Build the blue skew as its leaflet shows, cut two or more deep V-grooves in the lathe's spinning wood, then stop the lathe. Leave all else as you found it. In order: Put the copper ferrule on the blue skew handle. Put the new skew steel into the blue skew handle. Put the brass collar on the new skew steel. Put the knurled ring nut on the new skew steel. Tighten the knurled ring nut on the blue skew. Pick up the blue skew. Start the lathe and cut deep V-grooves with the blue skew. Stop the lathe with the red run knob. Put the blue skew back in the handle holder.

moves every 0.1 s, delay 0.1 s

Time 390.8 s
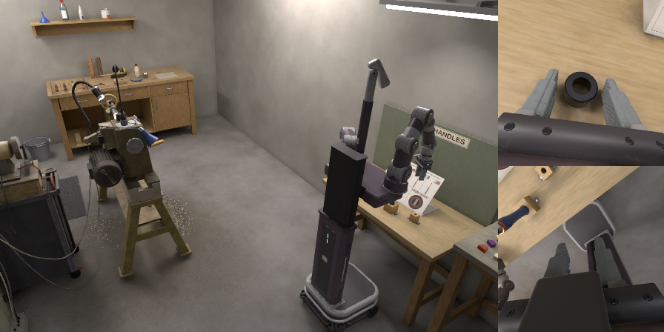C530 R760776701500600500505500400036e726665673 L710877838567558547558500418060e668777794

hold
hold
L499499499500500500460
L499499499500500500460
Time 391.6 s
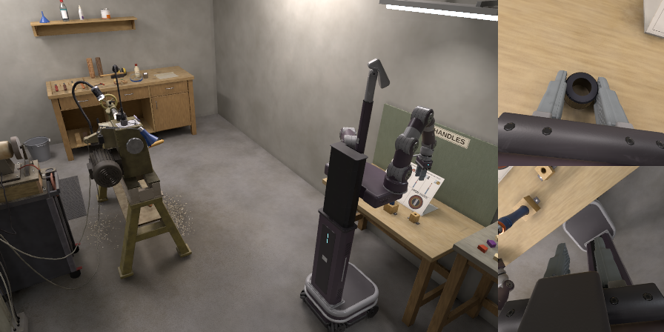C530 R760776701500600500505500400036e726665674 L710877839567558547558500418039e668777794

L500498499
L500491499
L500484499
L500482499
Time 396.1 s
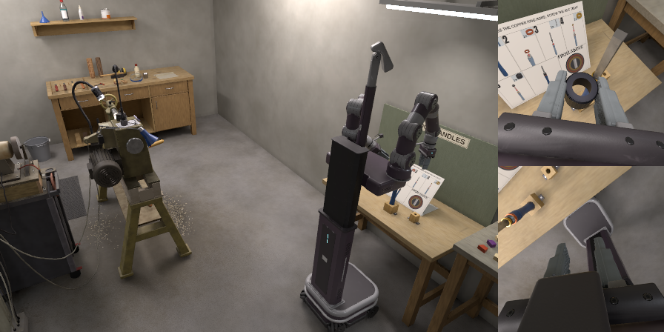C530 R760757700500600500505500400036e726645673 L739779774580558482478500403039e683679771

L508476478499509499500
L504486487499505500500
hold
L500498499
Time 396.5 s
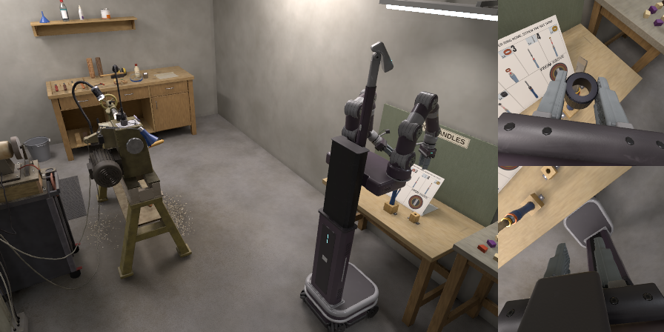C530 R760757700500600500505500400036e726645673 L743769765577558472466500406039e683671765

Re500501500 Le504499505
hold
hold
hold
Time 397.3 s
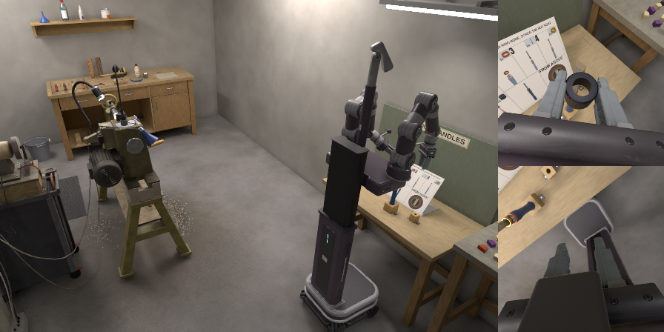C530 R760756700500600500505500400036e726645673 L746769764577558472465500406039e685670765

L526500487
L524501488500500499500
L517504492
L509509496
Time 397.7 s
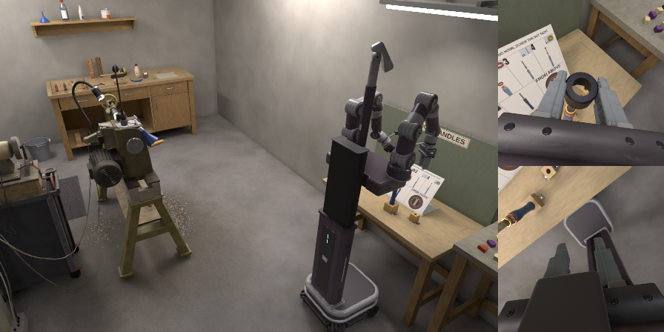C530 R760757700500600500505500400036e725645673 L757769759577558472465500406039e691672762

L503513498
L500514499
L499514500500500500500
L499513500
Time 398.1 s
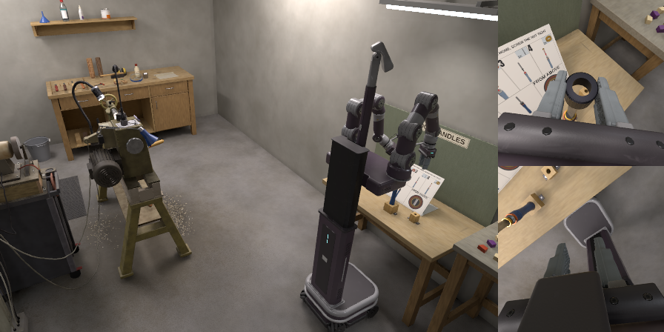C530 R760757700500600500505500400036e725645673 L760775758577557471465500406039e695677762

L499511500
R499500501500499500500 L499509499
R498501507500498500500 L499509500
R498503515500497499500 L500513500
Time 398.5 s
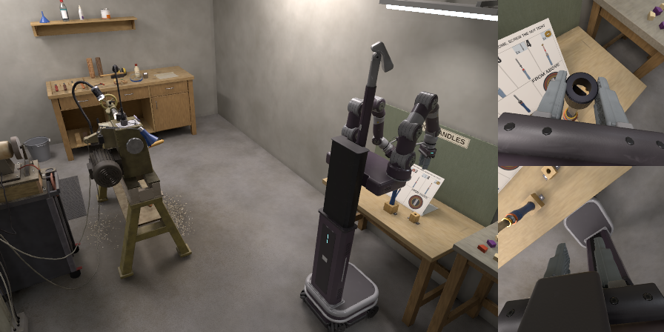C530 R760757701500600500506500400036e726645673 L760780758577557471465500406039e697681764

R497507528501494499500 L500523500
R497510539502491499500 L499534500
R497512548503490498500 L499541500
R496513551503489498500 L499543501
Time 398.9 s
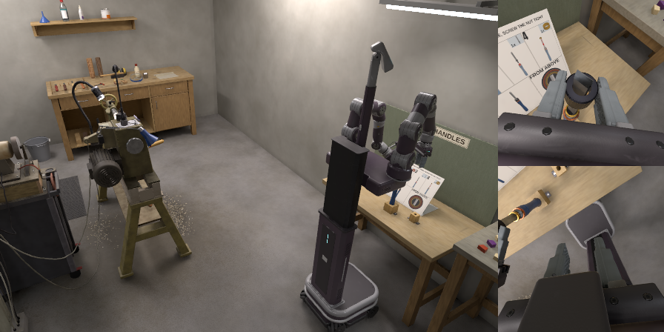C530 R759760712501600501514500401036e728648680 L760790758577557471465500406039e701690766

R495513552503489499500 L498537500
R496512551503489499500 L497529499
R495512552503489498500 L498521498
R495512551503489498500 L499515499
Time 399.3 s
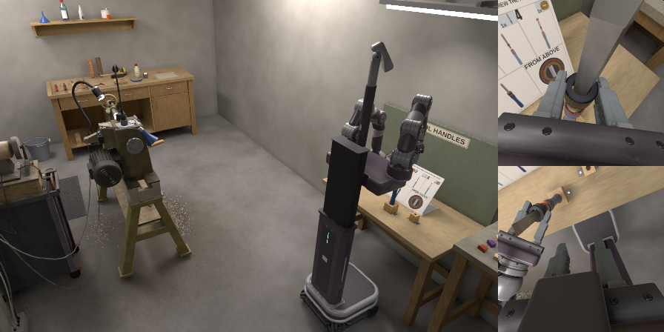C530 R758766734503600503529503404036e731655694 L760806759577557471465500406039e705705769

R496512549503489498500 L498513499
R498512545503490499500 L497517498
R500509535503492499500 L498518498
R500504523502495499500 L502507501
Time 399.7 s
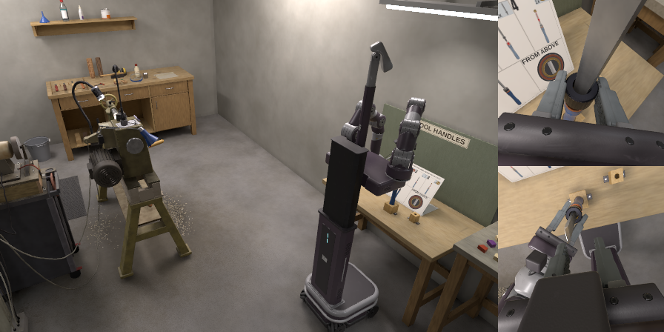C530 R756771754504600507544504410036e731665707 L759812758577557471465500406039e706711769

R499501510
hold
R499499498501499500500
R500499499
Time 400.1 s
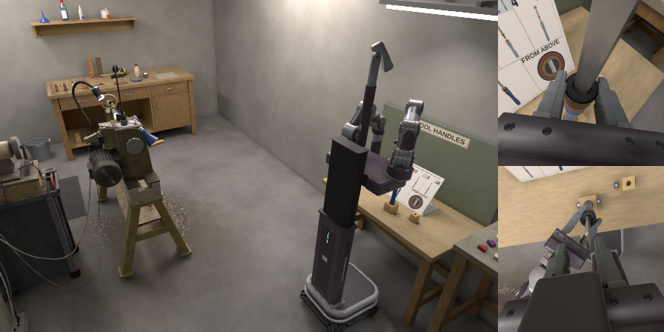C530 R757773761505600508548505412036e731667711 L760813759577557471465500406039e706712770

hold
hold
hold
R502504497500501498500
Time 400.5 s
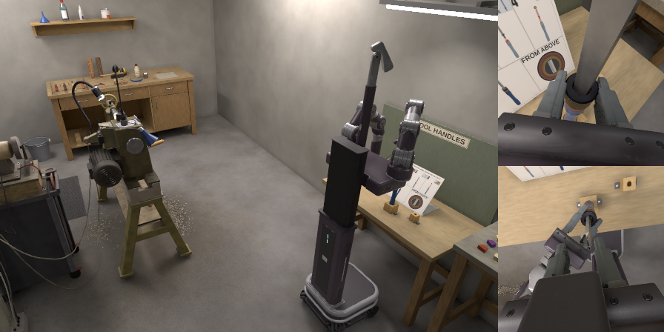C530 R757773761505600509548505413036e731667711 L760813759577557471465500406039e706712770

R504511495499501497500
R505521494498501496500
R506528495498500496500
R503532497
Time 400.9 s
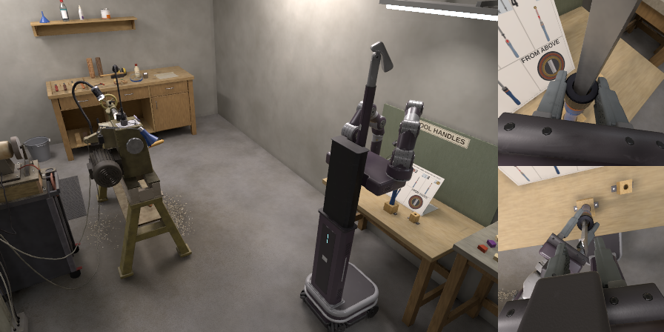C530 R758777759508599507547502412036e732670712 L760813759577557471465500406039e706712770

R501530499500500499500
R499522499
R499513499 L499501498
hold
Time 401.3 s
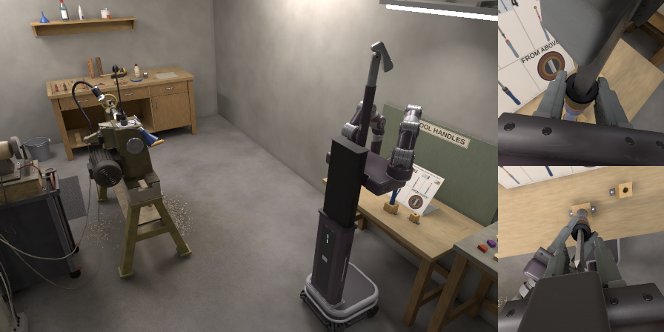C530 R759790759510599505548500412036e734678717 L760813759577557471465500406039e706712770

R500501499501500500464
hold
hold
hold
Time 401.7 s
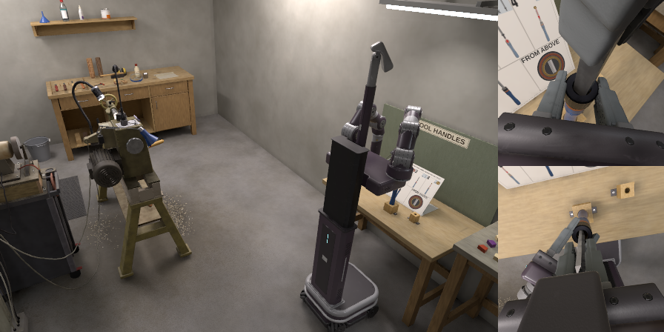C530 R759791759510599506548501412010e734679717 L760813759577557471465500406039e706712769

R499499499500497500500
R499499499500483500500
R499499500500467500500
R499499500500455499500
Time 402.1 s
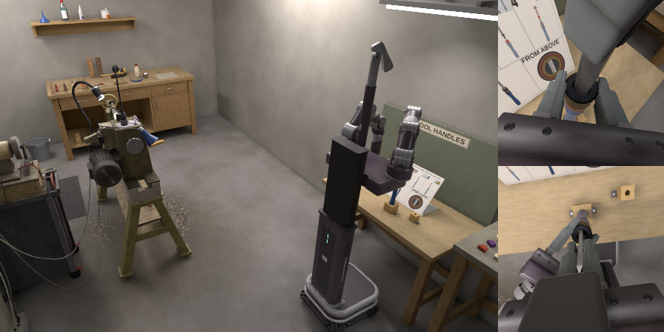C530 R759791759510599507556500417010e734679717 L760813759577557471465500406039e706712769

R499499500500448499500
R498499499500445499500
R498499499499445499500
R498499499499445498500
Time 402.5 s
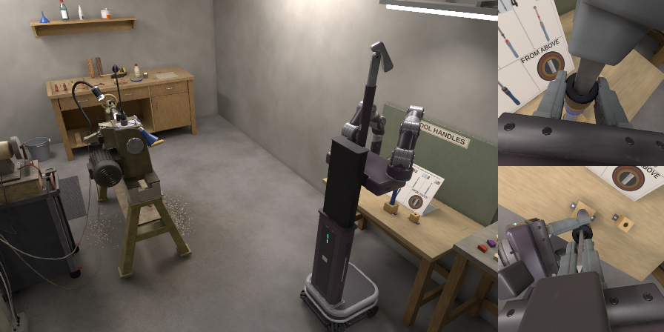C530 R758791759502599512597501475010e737679716 L760813758577557471465500406039e706712769

R498499498500445498500
R498499498500445499500
R498499497500445499500 L499501499
R498499497500444499500
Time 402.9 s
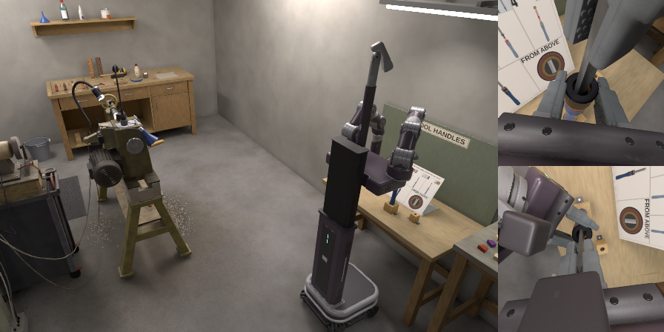C530 R757791759493599510585501552010e739680715 L760813758577557471465500406039e706712770

R499499497500446499500
R499499497500446499500
R499500497501446499500
R499500497501450499500
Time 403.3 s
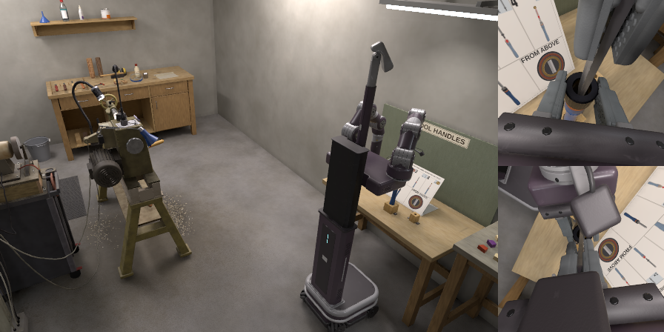C530 R757791758488599502521501598010e740683717 L760813758577557471465500406039e706712769

R500500497501458499500
R500499498500475500500
R500499499500491500500
hold
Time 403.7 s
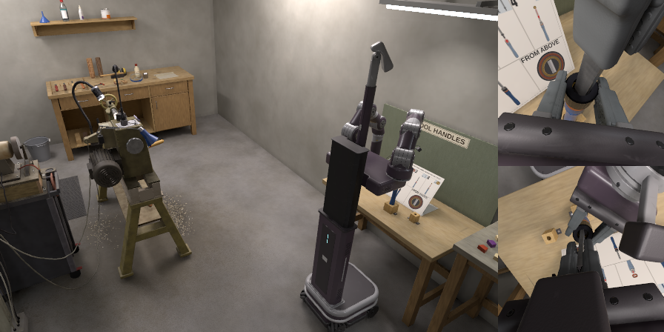C530 R757791758489599495463500593010e739685718 L760813758577557471465500406039e706712769

hold
R499499500501518500500 L499500499501500501510
R499499500501536500500 L499499499501500501508
R499499501501548500500
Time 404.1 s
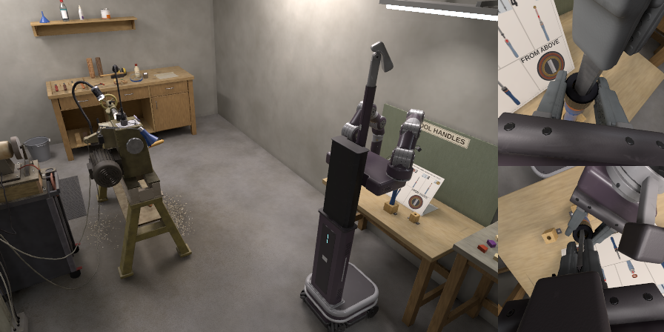C530 R757791758489599496471500596010e739685718 L760813758577557471465500406044e706712769

R500499501500554501500 L499499499500500500500
R500499500500556501500
R501499501500556500500
R501499500500556500500
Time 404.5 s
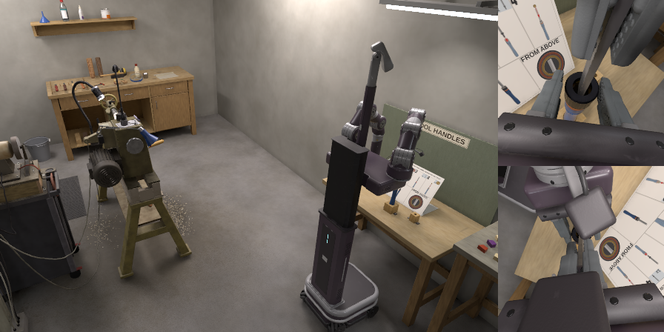C530 R757791759489599506545500589010e740682716 L760813758577557471465500406047e706712769

R501499500501556501500
R501499500501556501500
R501499500500557501500
R501499499500556501500
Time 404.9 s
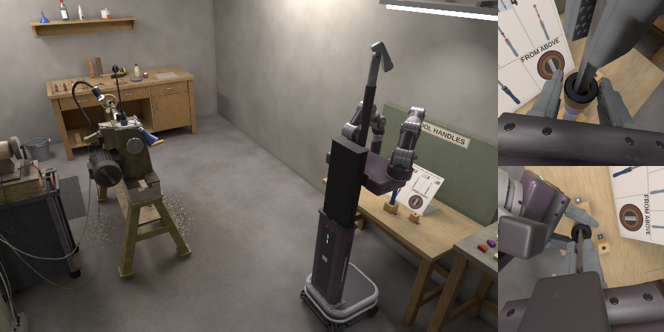C530 R758791759497599512596500528010e738680715 L760813758577557471465500406047e706712769

R501499499500556501500
R501499498501556501500
R501499498501557501500
R501499498501556501500
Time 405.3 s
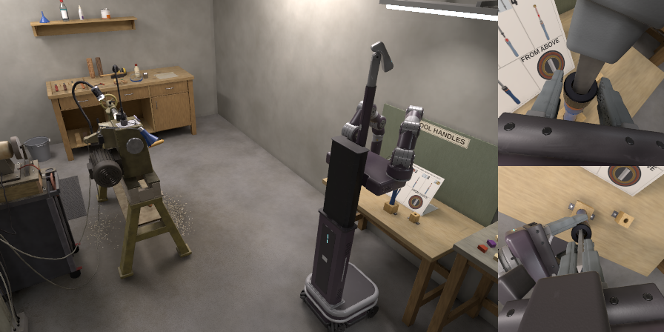C530 R759791759506599510585500448010e735679716 L760813758577557471465500406047e706712769

R501499498501556500500
R500499497501557500500
R500499497501557500500
R500499497501557501500
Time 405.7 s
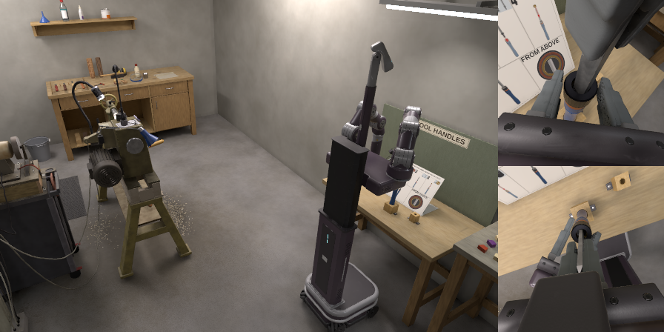C530 R759791758512599502520500402010e733680718 L760813758577557471465500406047e706712769

R499499497501557501500
R498499496501557500500
R498499497501555500500
R498499497500551500500
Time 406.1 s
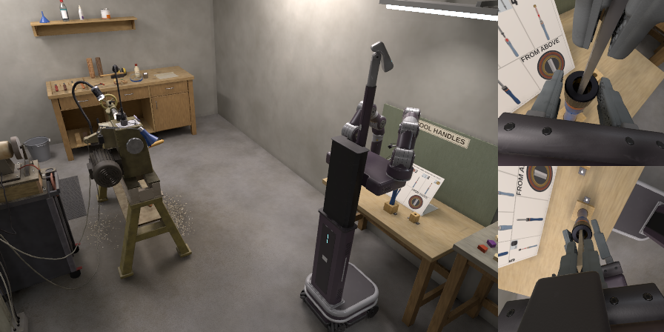C530 R759791757509599493441500419010e734683719 L760813759577557471465500406047e706712769

R499499498500540500500 L500499499500500500460
R500499499501508499500 L500499499500500500460
R500499499500475499500 L500499499500500500461
R500499499500455499500 L499499499
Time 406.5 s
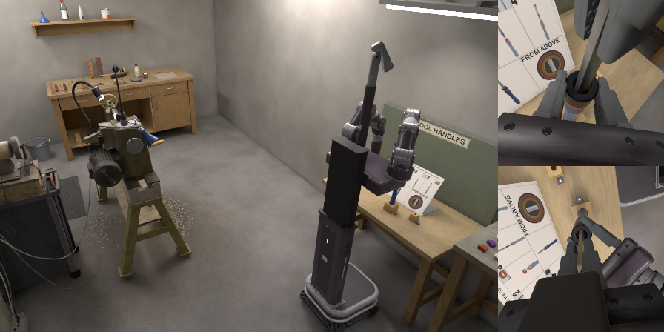C530 R759791757505599489410500457010e735684720 L760813759577557471465500406038e706712769

R500499500500447500500
R501499500499444500500
R500499501499444499500
R500499500500444499500
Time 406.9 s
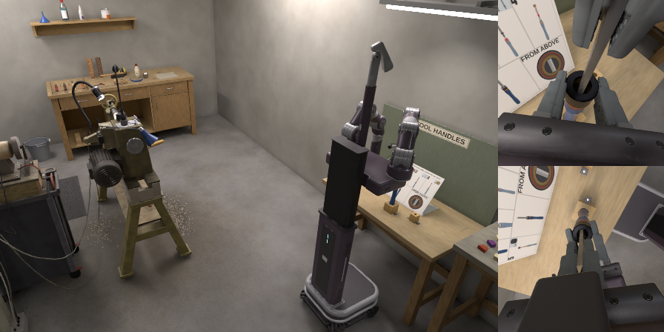C530 R759791758511599496461500408010e733682719 L760813759577557471465500406038e706712769

R499499500500444499500
R499499500499444499500 L500499499
R499499501499444499500
R499499501499444499500
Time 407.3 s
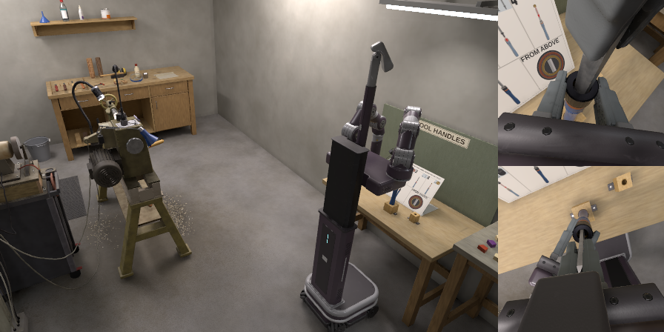C530 R759791759511599506541501409010e734680717 L760813758577557471465500406038e706712769

R498499500500444499500
R498499499500443499500
R498499499500443499500
R498499499500443498500
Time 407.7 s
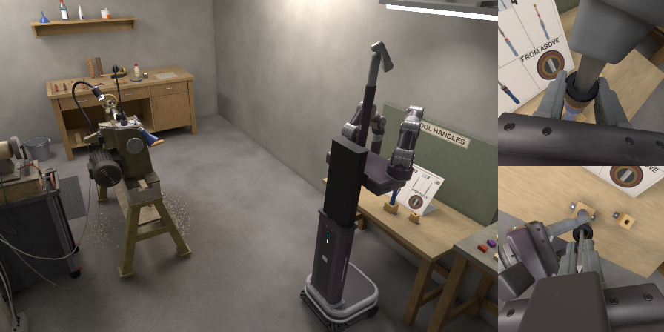C530 R758791759503599512595501469010e736679715 L760814759577557471465500406038e706712770

R497499499500443498500 L499499499
R497499498500443498500
R498499498500443499500
R498499497500444499500
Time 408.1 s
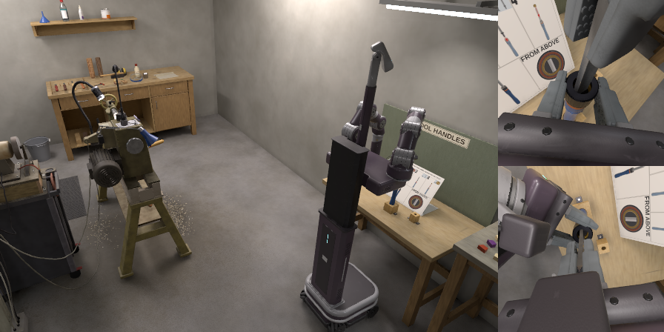C530 R757791759494599510587500549010e739681715 L760814759577557471465500406038e706712770

R498499497500444499500
R499499497500443499500 L500500499
R499499497501444499500
R499499497501449499500
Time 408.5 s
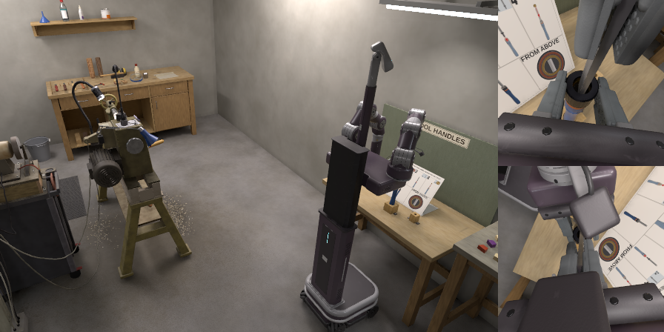C530 R757791758488599502523501597010e740683716 L760814759577557471465500406038e706712770

R499499497500457500500
R500499498500474500500
hold
hold
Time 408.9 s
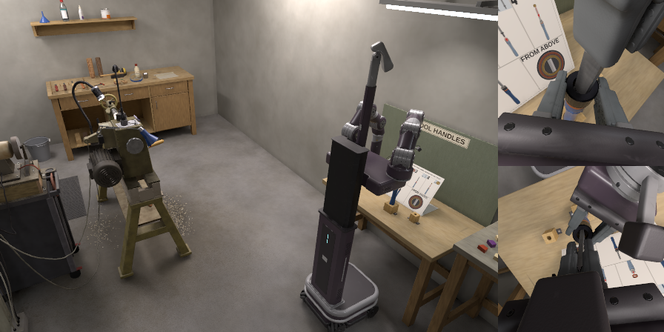C530 R757791758489599495463501593010e739685718 L760814759577557471465500406038e706712770

R499499498501500500500
hold
R499499499
R499499499500503500500 L500500499501500500510
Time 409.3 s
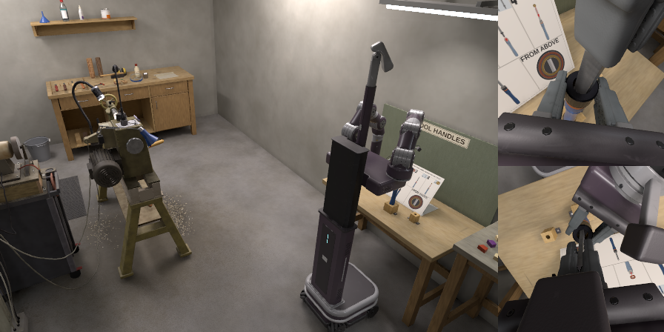C530 R757791758489599495462500593010e739685718 L760814758577557471465500406038e706712770

R499499500500517500500 L500499499501500500509
R499499500501534500500
R499499501501548500500
R500499501500554500500
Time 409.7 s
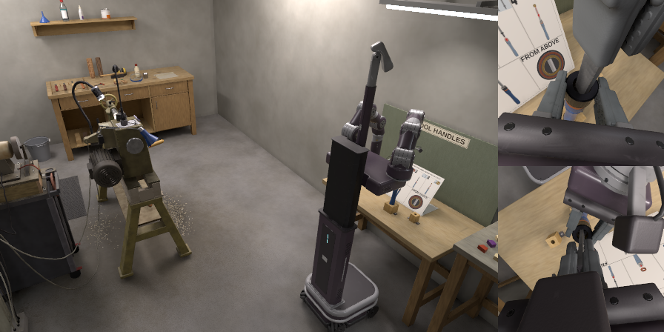C530 R757791758488599499486500599010e739684717 L760814759577557471465500406038e706712769

R500499500500555501500
R501499500500556501500
R501499501500556500500
R501499500500556500500
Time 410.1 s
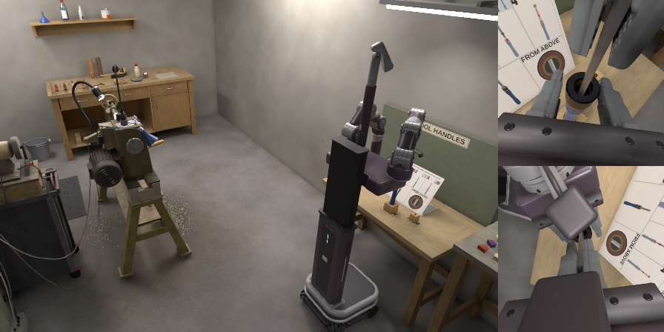C530 R757791759490599508562500578010e739682715 L760814759577557471465500406047e706712769

R501499500500556500500
R502499499500556501500
R502499499500557501500
R501499499501557501500
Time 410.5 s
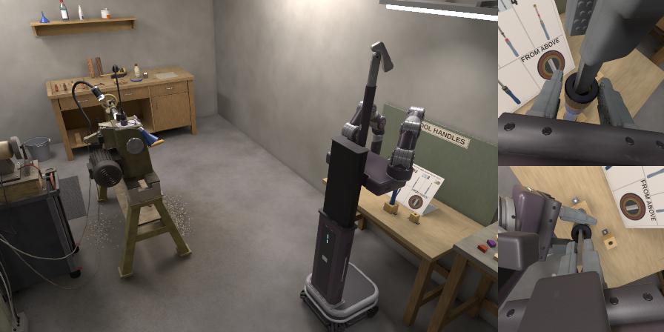C530 R758791759499599512600500508010e737680715 L760814759577557472465500406047e706712769

R501499498501556501500
R501499498501556501500
R501499498501556501500
R500499498501557501500
